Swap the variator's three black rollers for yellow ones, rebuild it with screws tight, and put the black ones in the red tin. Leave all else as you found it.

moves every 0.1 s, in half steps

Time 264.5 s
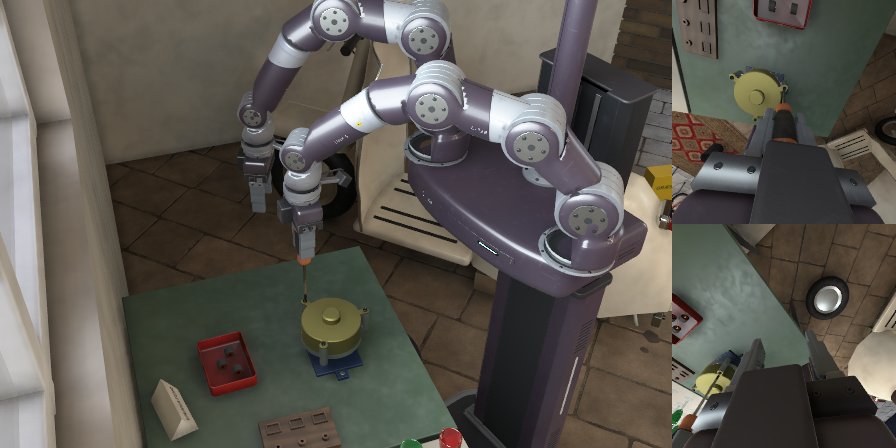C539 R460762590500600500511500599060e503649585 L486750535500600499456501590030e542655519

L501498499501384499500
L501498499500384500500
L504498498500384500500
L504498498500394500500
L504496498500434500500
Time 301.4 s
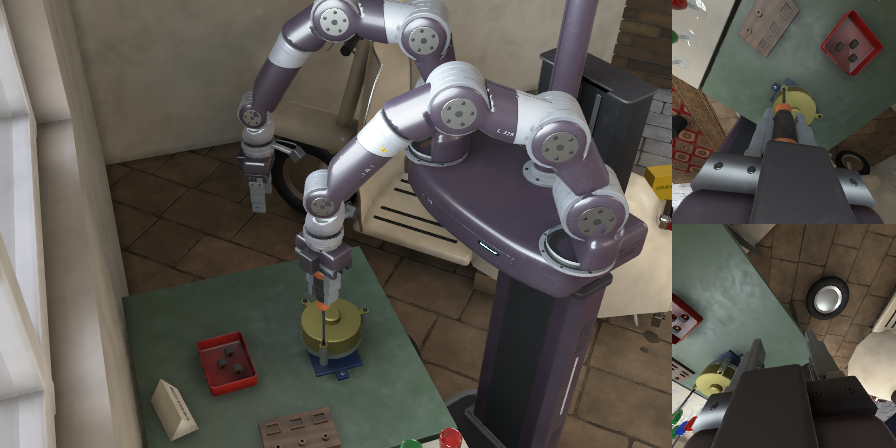C539 R460762590500600500511500599060e502649585 L497752505499600500436500577030e547647503

L504502501499616501500
L504502501499616501500
L503502500500618500500
L504502498500618500500
L504502498500616500500
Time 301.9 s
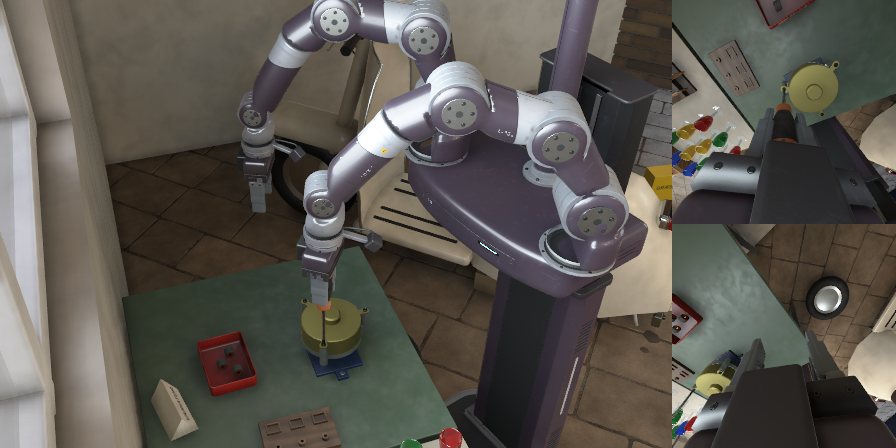C539 R460762590500600500511500599060e502649585 L497752505499600500541500591030e547647503

L504502498499616501500
L506502500499616501500
L504502498499618501500
L504502498500618500500
L501502499500616500500
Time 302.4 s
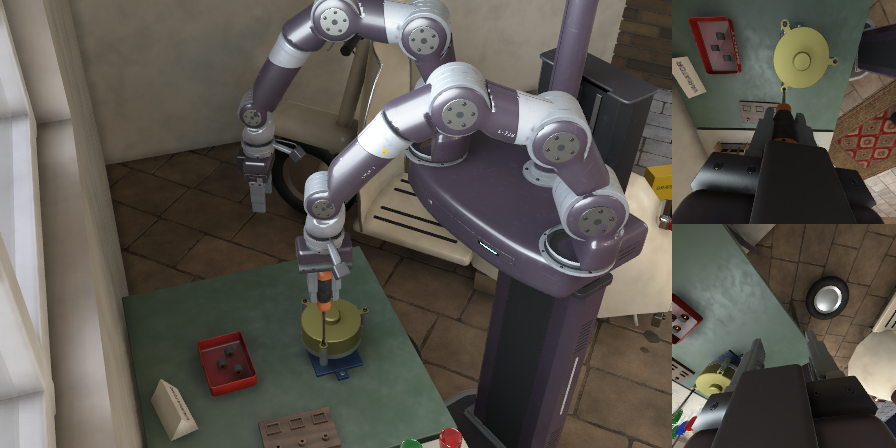C539 R460762590500600500511500599060e502649585 L497752505500600501600500504030e547647503

L503502500500616500500
L503502500499618501500
L504504498499618501500
L504504498499616501500
L503504500500608500500
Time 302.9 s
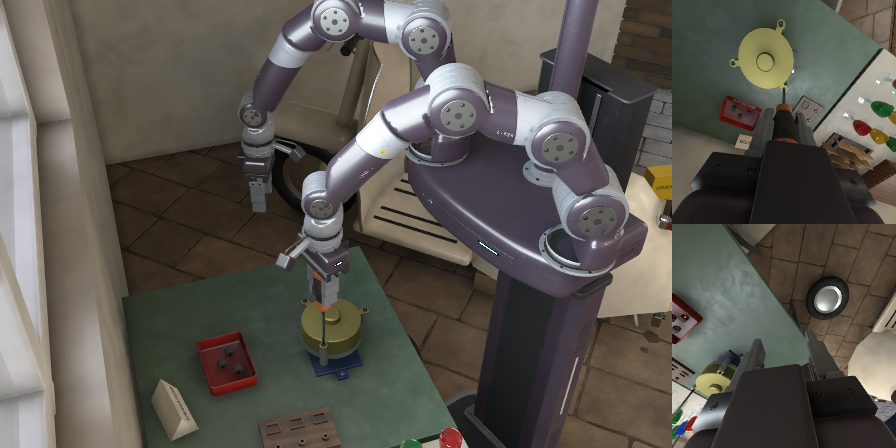C539 R460762591500600500511500599060e502649585 L497752505501600500549500413030e546647503

L503504500500568500500
L504504498500524500500
hold
hold
L504496498
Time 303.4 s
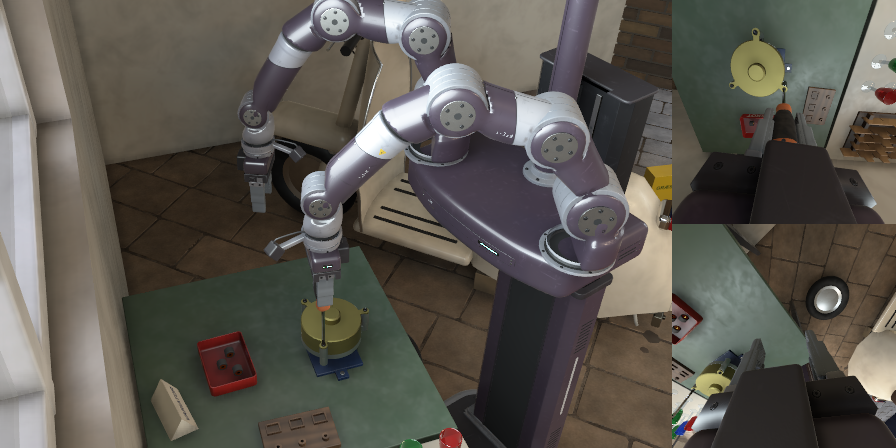C539 R460762590500600500511500599060e502649585 L496752505501600500520500402030e546647503

L504488498500496500500
L503488500500472500500
L504494501500442500500
L506496500500414500500
L506496500500394500500
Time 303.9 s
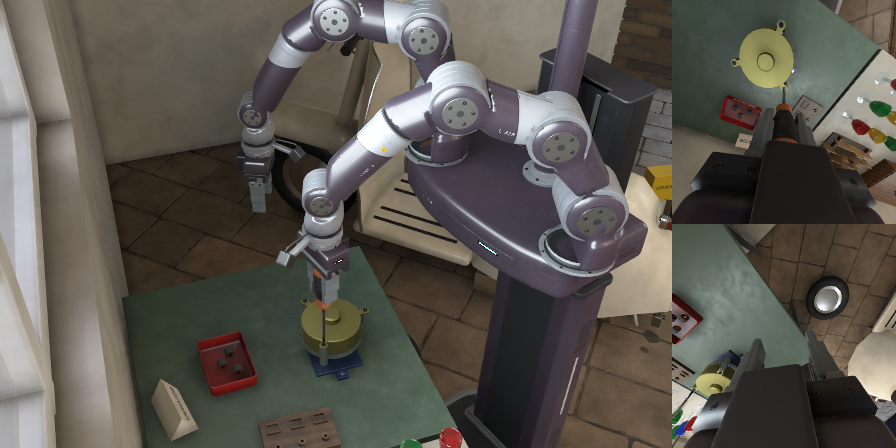C539 R460762590500600500511500599060e503649585 L497750505501600501566500425030e547646503

L503498500500386500500
L503498500500386500500
L503498500501386499500
L503498500501384499500
L503498500500384500500
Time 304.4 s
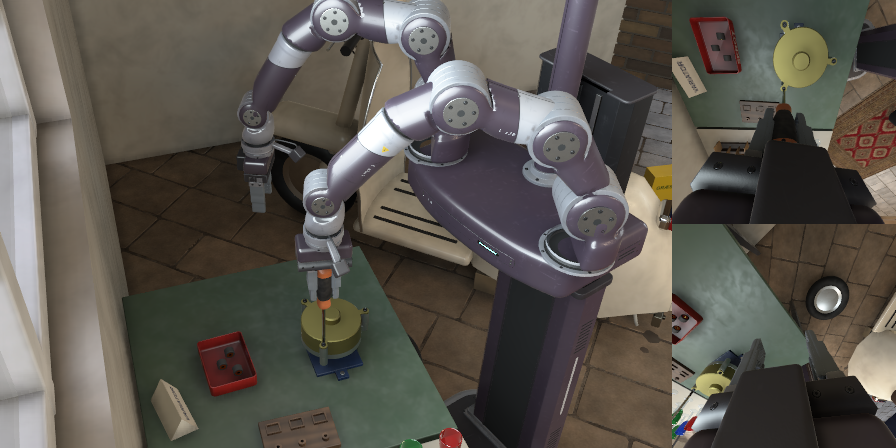C539 R460762590500600500511500599060e503649585 L497751505500600501597500526030e547646503

L503498500500386500500
L504498501501384499500
L504498501501384499500
L503498500500386500500
L503498500500384500500
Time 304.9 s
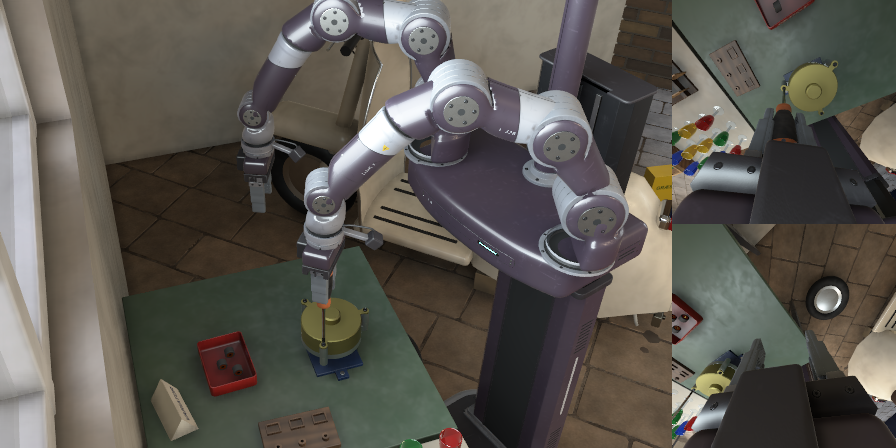C539 R460762590500600500511500599060e503649585 L497751505499600500520500598030e548646503

L503498500501384499500
L503498500501384499500
L501498499500384500500
L501498499500384500500
L503498500501384501500
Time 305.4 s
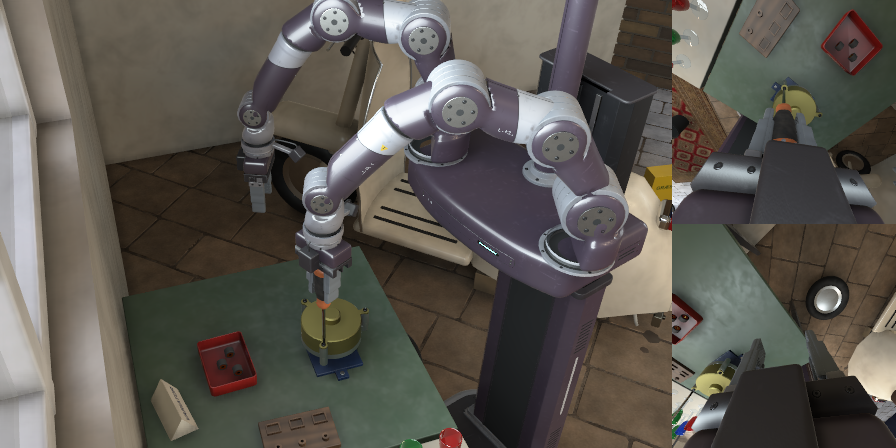C539 R460762590500600500511500599060e503649585 L497751505500600499421500561030e547646503

L503498500501384501500
L503496500500384500500
L501496499500392500500
L501498499500434500500
L503498500500478500500
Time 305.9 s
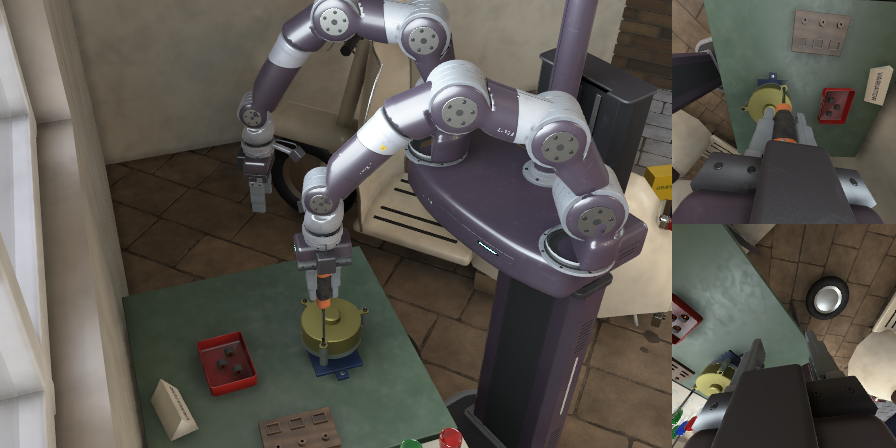C539 R460762590500600500511500599060e503649585 L497751505500600499402500481030e547646503

L503498500
L503498500500500500500
hold
L503500500
L504504498
L504506498
L503508500500504500500
